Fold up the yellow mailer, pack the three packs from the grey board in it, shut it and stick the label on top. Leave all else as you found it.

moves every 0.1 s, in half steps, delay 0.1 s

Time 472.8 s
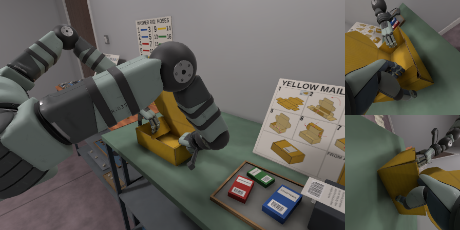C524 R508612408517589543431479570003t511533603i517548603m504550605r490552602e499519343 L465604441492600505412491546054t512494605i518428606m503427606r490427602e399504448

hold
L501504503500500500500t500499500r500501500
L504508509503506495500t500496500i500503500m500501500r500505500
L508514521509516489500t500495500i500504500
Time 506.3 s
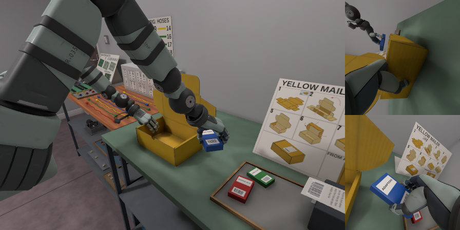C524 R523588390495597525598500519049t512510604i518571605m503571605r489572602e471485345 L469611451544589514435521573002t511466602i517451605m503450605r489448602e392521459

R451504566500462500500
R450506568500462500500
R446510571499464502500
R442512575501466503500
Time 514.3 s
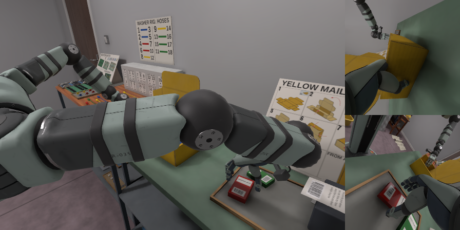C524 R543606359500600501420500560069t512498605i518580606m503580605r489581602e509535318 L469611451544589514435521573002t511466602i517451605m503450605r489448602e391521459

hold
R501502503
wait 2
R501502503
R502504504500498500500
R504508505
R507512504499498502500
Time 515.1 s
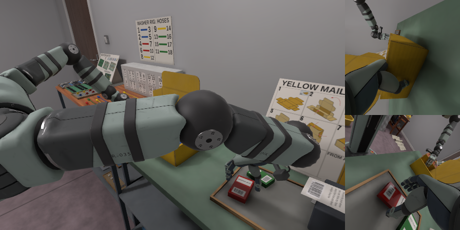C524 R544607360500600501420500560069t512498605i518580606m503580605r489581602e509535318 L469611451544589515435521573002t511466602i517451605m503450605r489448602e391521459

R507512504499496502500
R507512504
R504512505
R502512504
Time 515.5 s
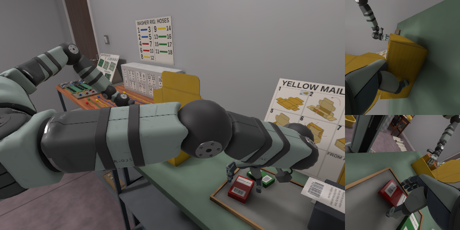C524 R545609360499600500419499558069t512498605i518580606m503580605r489581602e509539319 L469611451544589515435521573002t511466602i517451605m503450605r489448602e391520459

R501512503
R501514503
R501514503
R501512503
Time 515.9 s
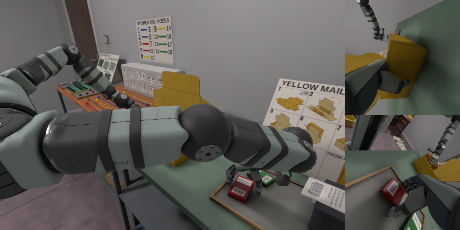C524 R545612361499600500419499558069t512498605i518580606m503580605r489581602e509541320 L469611451544589515435521573002t511466602i517451605m503450605r489448602e391521459

R502512501
R502514501
R501514503
R501512503
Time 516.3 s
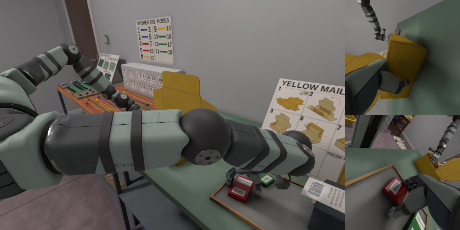C524 R545614360499600500419499558069t512498605i518580606m503580605r489581602e509543320 L469611451544589515435521573002t511466602i517451605m503450605r489448602e391521459

R502500501
R502500501
hold
hold
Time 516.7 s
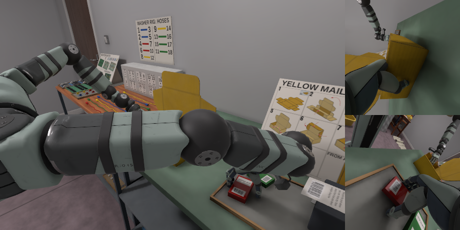C524 R545614360499600500419499558069t512498605i518580606m503580605r489581602e509543320 L469611451544589515435521573002t511466602i517451605m503450605r489448602e391521459

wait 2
Rt500502500i500498500m500497500r500498500
R501500503t500505500i500496500m500495500r500496500
Ri500496500r500496500
Rt500504500i500496500m500495500r500496500
Rt500504500i500496500m500495500r500495500
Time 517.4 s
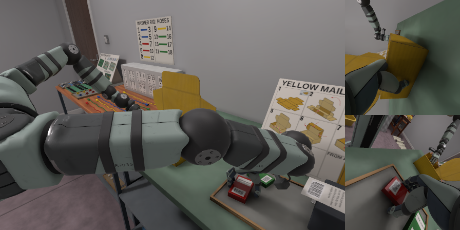C524 R545614361499600500419499558060t512503605i518576606m503575605r489577602e509543320 L469611451544589515435521573002t511466602i517451605m503450605r489448602e391521459

Rt500504500i500496500m500495500
Rt500504500i500496500m500495500r500495500
Rt500504500i500496500m500495500r500495500
Rt500504500i500496500m500495500r500495500
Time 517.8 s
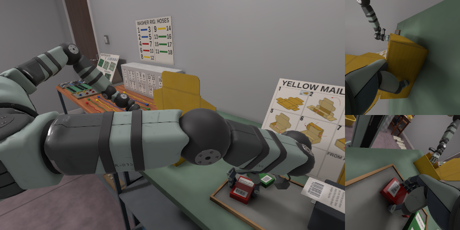C524 R545614361499600500419499558050t512507605i518570606m503569605r490570602e509543320 L469611451544589515435521573002t511466602i517451605m503450605r489448602e391521459

Rt500504500i500495500m500495500r500495500
Rt500499500i500495500m500501500r500495500
Rt500501500i500499500m500499500r500495500
Rt501511499i500497499m500497499r500499500
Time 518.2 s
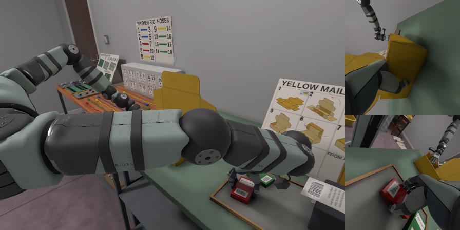C524 R545614361499600500419499558048t512507605i518567606m503568606r490566602e509543320 L469611451544589515435521573002t511466602i517451605m503450605r489448602e391521459

Rt501521498i500493499m500494499r500498500
Rt501524496i500489498m500494498r500497499
hold
Rt500523496i500487498m500492498
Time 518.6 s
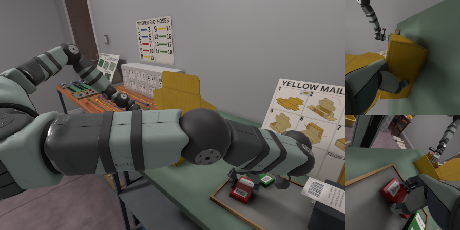C524 R545614361499600500419499558044t513510604i518567605m503567605r489566602e509543320 L469611451544589515435521573002t511466602i517451605m503450605r489448602e391521459

Rt500522496
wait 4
R502492501
R499466502
R496438507500506500500
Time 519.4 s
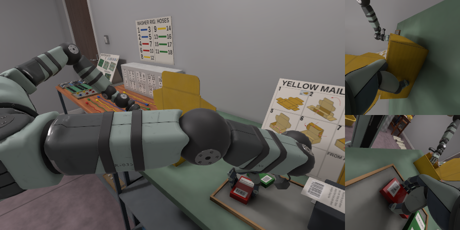C524 R545613360499600500419499558044t513510605i518567605m503566605r489566602e509543320 L469611451544589515435521573002t511466602i517451605m503450605r489448602e391521459

R487416518500516500500
R478408529500524500500
R467414543500526500500
R460432551500528500500t499523496m501492499
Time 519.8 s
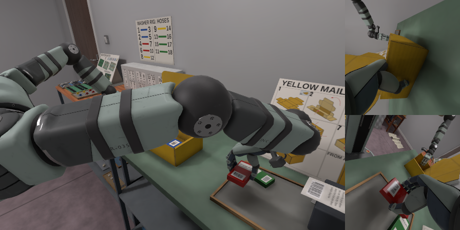C524 R541595364500600501427500568044t513510605i518567605m503566605r489566602e507521320 L469611451544589515435521573002t511466602i517451605m503450605r489448602e391521459

R458462554500534500500
R460484555499538502500
R460496555499538502500
R457498556500538500500
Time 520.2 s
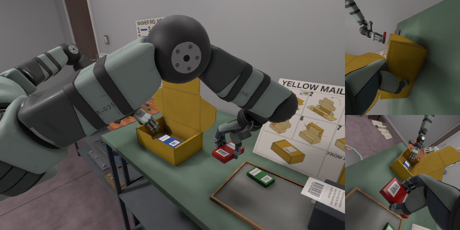C524 R534588374500600500442500582044t513510605i518566605m504566605r489566602e501508325 L469611451544589514435521573002t511466602i517451605m503450605r489448602e392521459

R457500556501540498500
R456500558500540500500
R457502556500538500500
R457502556500538500500
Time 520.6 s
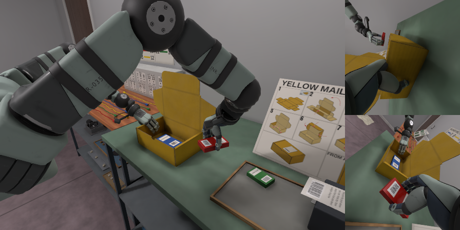C524 R524587385500600500468500595044t513510605i518566605m504566605r489566602e492498332 L469611451544589514435521573002t511466602i517451605m503450605r489448602e392521459

R457502556500538500500e461470526
R457502556500538500500
R457502556500538500500
R459502557501538498500
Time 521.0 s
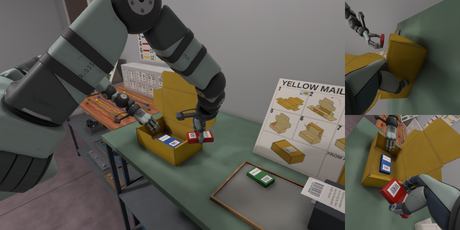C524 R515588396500600500495500600044t513510605i518566605m504566605r489566602e484492338 L469611451544589514435521573002t511466602i517451605m503450605r489448602e392521459

R459502557501538498500
R459502557500540500500
R457504556500540500500
R457504556500538500500
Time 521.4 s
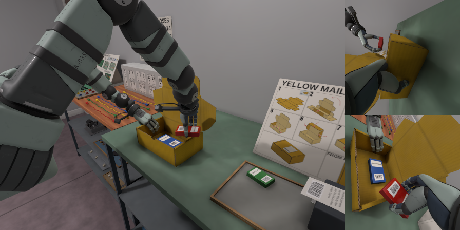C524 R506588408500600500523500597044t513510605i518566605m504566605r489566602e474488347 L469611451544589514435521573002t511466602i517451605m503450605r489448602e392521459

R457504556500538500500e447500543
R455510560500540500500e462508536
R452520565500540500500e480522537
R452532562500538500500e493536543
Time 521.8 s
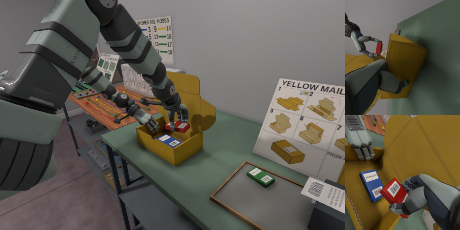C524 R495590421500600500552500585044t513510605i518566605m504566605r489566602e463490358 L469611451544588514435521573002t511466602i517451605m503450605r489448602e392521459

R463542550500536500500e503546546
R477556535500532500500e516558544
R491580515500520500500e540572535
R501586503e551574523
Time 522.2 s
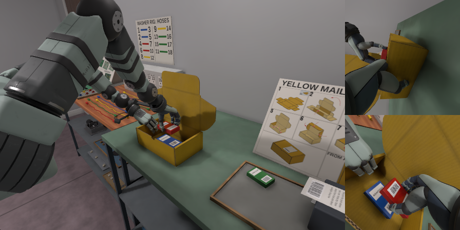C524 R488597430500600500569500572044t513510605i518566605m504566605r489566602e464498365 L469611451544588514435521573002t511466602i517451605m503450605r489448602e392521459

R505556499e535548512
R504520498
hold
hold
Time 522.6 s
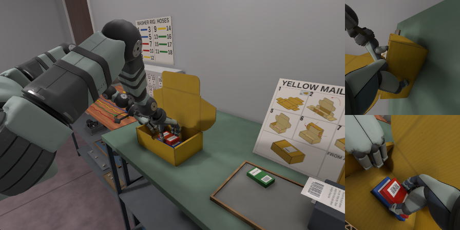C524 R487609430500600500572500570044t513510605i518566605m504566605r489566602e471508368 L469611451544588514435521573002t510466602i517451605m503450605r489448602e392520459

hold
hold
R504502500
R505502499
hold
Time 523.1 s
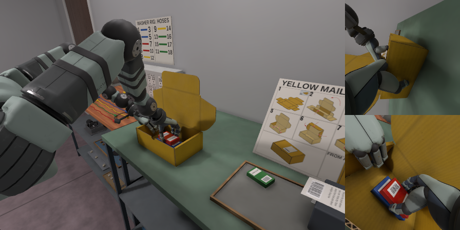C524 R488609430500600500572500570044t513510605i518566605m504566605r489566602e471508368 L469611451544588514435521573002t511466602i517451605m503450605r489448602e392521459

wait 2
R502502501
R502508501
R502512501
R503514499
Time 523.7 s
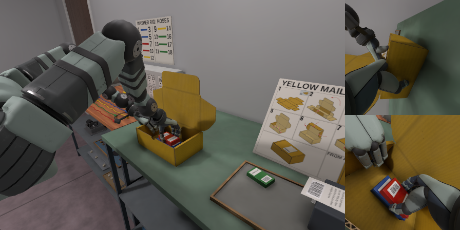C524 R488610430500600500572500570044t513510605i518566605m504566605r489566602e471508368 L469611451544588514435521573002t511466602i517451605m503450605r489448602e392521459

R503512499
R503500499
hold
R502502501
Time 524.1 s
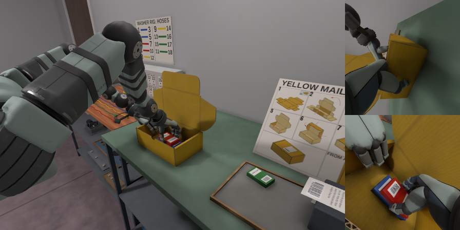C524 R488610430500600500572500570044t512510605i518566605m504566605r489566602e471509368 L469611451544588514435521573002t510466602i517451605m503450605r489448602e392521459

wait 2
Ri499488498m500492498r501497500
Rt500515498i499492499m500495499r501498500
Rt500504500i500498500m500499500r500499500
Rt500499500i501500500m500501500r499500500
Ri501501500r499501500
Rt500500499i500501500m500501500
Rt500500499i500501500m500501500r500502500
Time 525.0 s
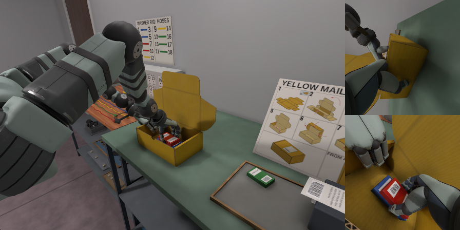C524 R488610430500600500572500570049t512507604i518568605m503568605r489567602e471509368 L469611451544588514435521573002t510466602i517451605m503450605r489448602e392520459

Rt500497500i500504500m500504500r500504500
Rt500494501i500507500m500509500r500508500
Rt500493500i500508500m500512499r501509500
Rt500497500m500507500
R503500499m500502500
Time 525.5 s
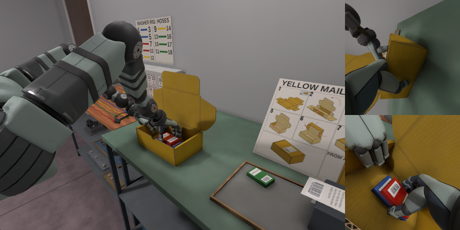C524 R488610430500600500572500570063t512501604i518576605m503578605r489576602e471509368 L469611451544588514435521573002t510466602i517451605m503450605r489448602e392520459

Rm500499500
hold
R502500501m500499500
R502490501
R502460501
R505432496
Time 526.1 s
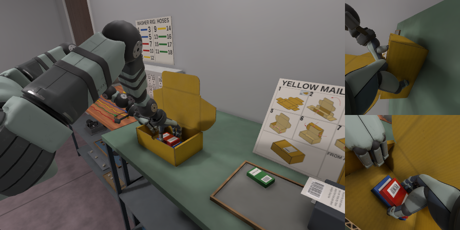C524 R488609430500600500571500570064t512501604i518577605m503577605r490577602e471508368 L469611451544589514435521573002t510466602i517451605m503450605r489448602e392520459

R513418487500502500500
R525424473500504500500
R547442451500506500500
R565462434500506500500
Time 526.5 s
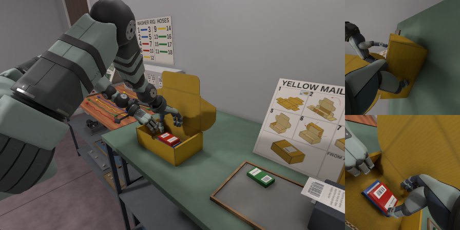C524 R490594427501600500572499569063t512501604i518577605m503577605r490577602e470497360 L469611451544588514435521573002t510466602i517451605m503450605r489448602e392521459

R575480424499506502500
R575492424499508502500
R578496423500508500500
R577498422500508500500
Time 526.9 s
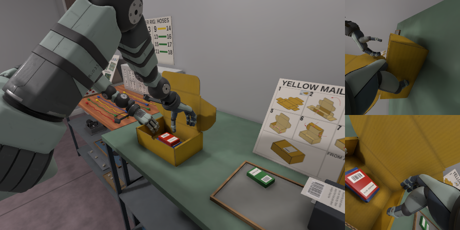C524 R504588412501600500576500565063t512501604i518577605m503577605r490577602e477491347 L469611451544589514435521573002t510466602i517451605m503450605r489448602e392521459

R579500421500508500500
R578502420499508502500
R577502422499508502500e535506433
R577502429500508500500e532510438
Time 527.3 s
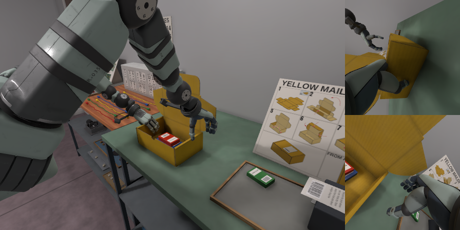C524 R520588396500600500579500561063t512501604i518577605m503577605r490577602e485490333 L469611451544589514435521573002t510466602i517451605m503450605r489448602e392521459

R585504448500508500500e528518456
R591510464500508500500e529528475
R594518472500508500500
R592528471498506499500
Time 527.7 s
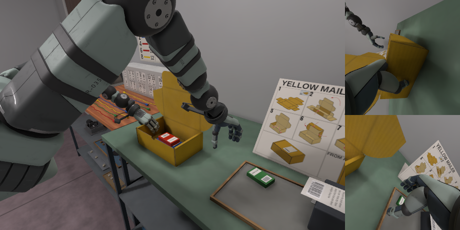C524 R537588384500600500583500556063t512501604i518577605m503577605r490577602e492494324 L469611451544588515435521573002t510466602i517451605m503450605r489448602e392521459

R583544463498506499500
R572558454500506500500
R562572451500506500500
R549570457500506500500
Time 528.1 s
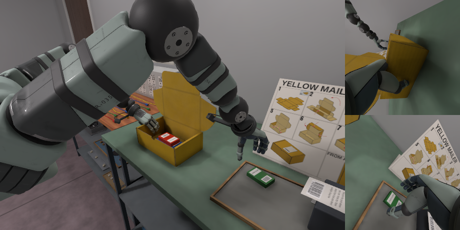C524 R555596377500600500585500552063t512501604i518577605m503577605r490577602e498503322 L469611451544589514435521573002t510466602i517451605m503450605r489448602e392521459

R528544477
hold
R501500503
hold
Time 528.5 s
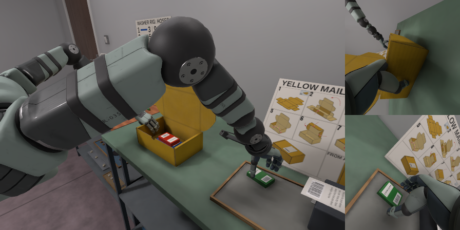C524 R561606371500600500587500550063t512501604i518577605m503577605r490577602e502510321 L469611451544589514435521573002t510466602i517451605m503450605r489448602e392521459

hold
hold
R498500503
hold
hold
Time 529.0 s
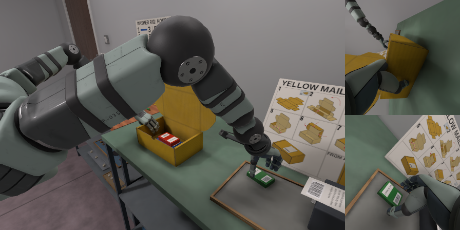C524 R561606371500600500587500550063t512501604i518577605m503577605r490577602e502510321 L469611451544589514435521573002t510466602i517451605m503450605r489448602e392521459

R501502503
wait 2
R503504502500498500500
R505508503
R506512501500496500500
R506512501500496500500
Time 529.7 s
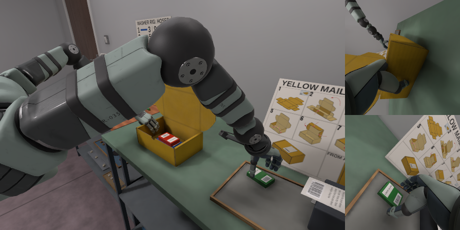C524 R561606371500600500586500551063t512501604i518577605m503577605r490577602e503511321 L469611451544589514435521573002t510466602i517451605m503450605r489448602e392521459

R506512501500496500500
R503512502
R501514503
R502514501
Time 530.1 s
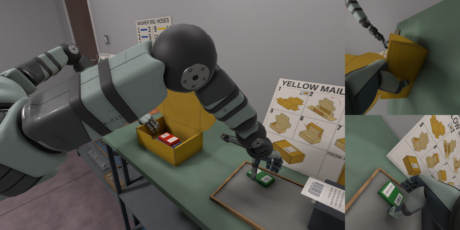C524 R562608371500600500585500553063t512501604i518577605m503577605r490577602e503513322 L469611451544589514435521573002t510466602i517451605m503450605r489448602e392521459

R502512501
R502512501
R501512503
R501514503
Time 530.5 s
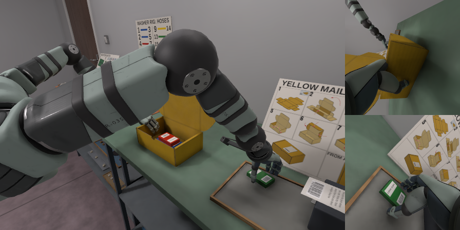C524 R562611371500600500585500553063t512501604i518577605m503577605r490577602e504515322 L469611451544589514435521573002t510466602i517451605m503450605r489448602e392521459

R501514503
R501514503
R501512503
R499512502
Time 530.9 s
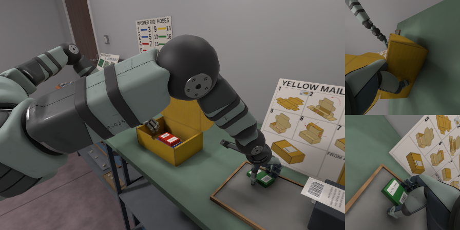C524 R562614371500600500585500553063t512501604i518577605m503577605r490577602e505517323 L469611451544589514435521573002t510466602i517451605m503450605r489448602e392521459

R500514500
R500500500
R500500500t501501500
hold
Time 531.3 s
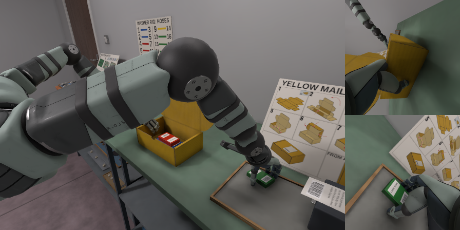C524 R562614371501600501585499553064t512501604i518577605m503577605r490577602e505517323 L469611451544588514435521573002t510466602i517451605m503450605r489448602e392521459

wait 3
Rt500504500i499496500m500497500r500497500
Rt500506500i499494500m500495500r500495500
R499500502t500506500
Rt500505500i500495500m500495500r500495500
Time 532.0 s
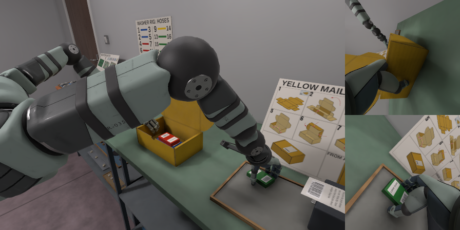C524 R562614371500600500585500553055t513506604i517573605m503574605r490574602e505516323 L469611451544589514435521573002t510466602i517451605m503450605r489448602e392521459

Rt500505500i500495500m500495500r500495500
Rt500505500i500495500m500495500r500495500
Rt500505500i500495500m500495500r500495500
Rt500504500i500495500m500495500r500495500
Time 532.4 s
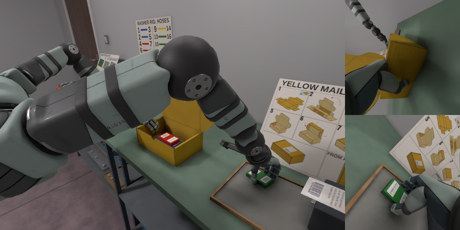C524 R562614371500600500585500553044t513511604i517567605m503568605r490568602e505516323 L469611451544589514435521573002t510466602i517451605m503450605r489448602e392521459

Rt500499500i501500500m500495500r500495500
Rt500504500i500499500m500499500r500495500
Rt500513498i500495499m500499499r500499500
Rt501522496i500489498m500497499r500498499
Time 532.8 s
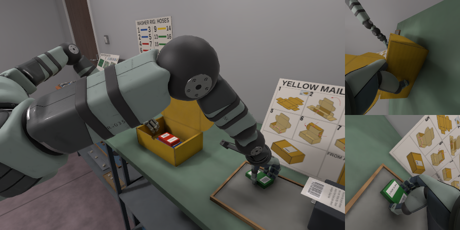C524 R562614371500600500585500553043t513510604i518566605m503565605r490564602e505516323 L469611451544589514435521573002t510466602i517451605m503450605r489448602e392521459

Rt501523495i500489498m500495498r500497499
Rt500523495i500487498m500493499
hold
hold
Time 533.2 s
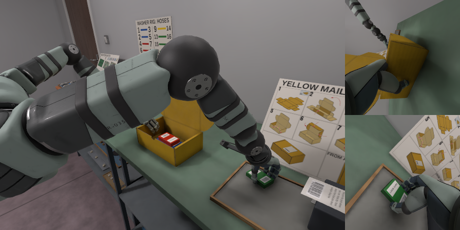C524 R562614371500600500585500553039t513513604i518565605m503565605r490565602e505516323 L469611451544589514435521573002t510466602i517451605m503450605r489448602e392521459

hold
hold
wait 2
R502488501
R501460503
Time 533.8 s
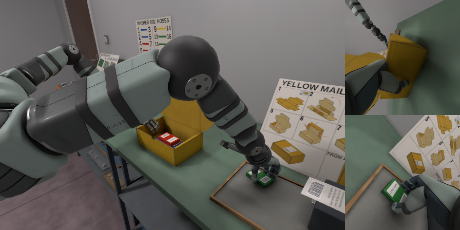C524 R562613371500600500585500553039t513513604i518565605m503565605r490565602e504516323 L469611451544589514435521573002t510466602i517451605m503450605r489448602e392521459

R495428509500498500500
R482406519
R466406529500496500500
R451420539
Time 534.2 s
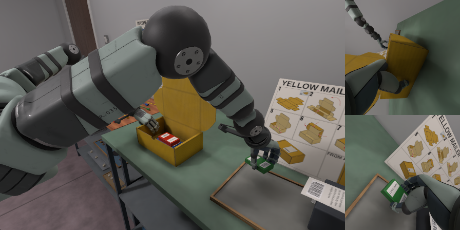C524 R558596374501600501584499554039t513513604i518565605m503565605r490565602e499504320 L469611451544589514435521573002t510466602i517451605m503450605r489448602e392521459

R436444541497496501500
R415470538497494501500
R400490536499494502500
R394498537500494500500
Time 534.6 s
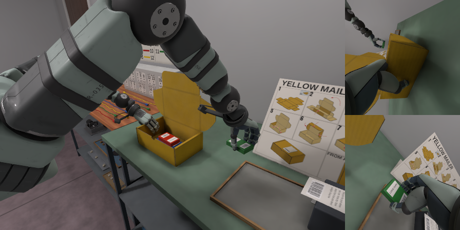C524 R541588381500600500582500557039t513513604i518565605m503565605r490565602e492494322 L469611451544589514435521573002t510466602i517451605m503450605r489448602e392521459

R401500548500494500500
R412500566499492502500
R420502580499492502500e475494557
R421504586499492502500
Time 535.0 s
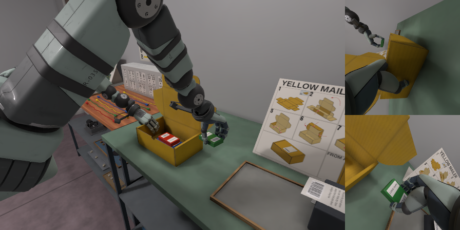C524 R524587392500600500579500561039t513513604i518565605m503565605r490565602e487490328 L469611451544588514435521573002t510466602i517451605m503450605r489448602e392521459

R423504587500492500500
R421504586500492500500
R422506584500492500500
R423508582500492500500
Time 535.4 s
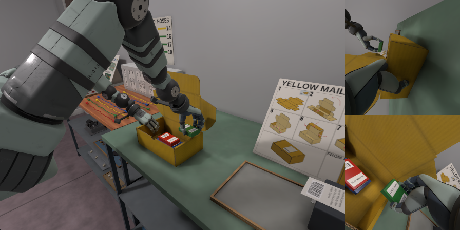C524 R507588409500600500576500565039t513513604i518565605m503565605r490565602e480490342 L469611451544588514435521573002t510466602i517451605m503450605r489448602e392521459

R425516583500494500500
R429532581500494500500
R444554567502494501500
R470578538
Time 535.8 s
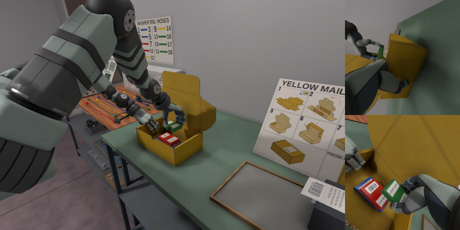C524 R490595427500600500572500569039t513513604i518565605m503565605r490565602e470497361 L469611451544588514435521573002t510465602i517451605m503450605r489448602e392521459

R492574514500498500500
R502544501
hold
hold
